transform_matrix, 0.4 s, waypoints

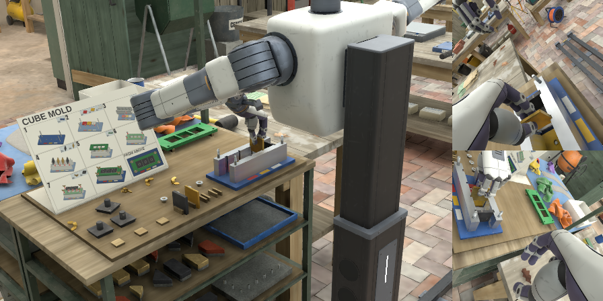R 396 -378 202, 0 0 -100, 74 67 0, 36, tips 15 22 124, 24 72 125, 6 73 125, -10 40 66, -21 39 60. L 412 -115 113, 2 -2 -100, -7 100 -2, 2, tips 15 -39 125, 24 -55 126, 6 -55 125, -10 -43 56, -22 -42 51. Base. Camera -837 1092 861, 69 -59 -41, -67 -75 -4
right matrix: -0.669 0.743 -0.003 0.396 0.743 0.669 0.003 -0.378 0.004 0.000 -1.000 0.202; gripper: 0.036; thumb: 0.015 0.022 0.124; index: 0.024 0.072 0.125; middle: 0.006 0.073 0.125; ring: -0.010 0.040 0.066; little: -0.021 0.039 0.060
left matrix: -0.998 -0.066 0.023 0.412 -0.066 0.998 -0.015 -0.115 -0.021 -0.017 -1.000 0.113; gripper: 0.002; thumb: 0.015 -0.039 0.125; index: 0.024 -0.055 0.126; middle: 0.006 -0.055 0.125; ring: -0.010 -0.043 0.056; little: -0.022 -0.042 0.051
base: 0.000 0.000 0.000

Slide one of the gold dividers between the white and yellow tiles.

left matrix: -0.998 -0.066 0.023 0.412 -0.066 0.998 -0.016 -0.116 -0.022 -0.017 -1.000 0.103; gripper: 0.000; thumb: 0.016 -0.049 0.121; index: 0.022 -0.049 0.123; middle: 0.006 -0.050 0.122; ring: -0.010 -0.042 0.056; little: -0.021 -0.041 0.052
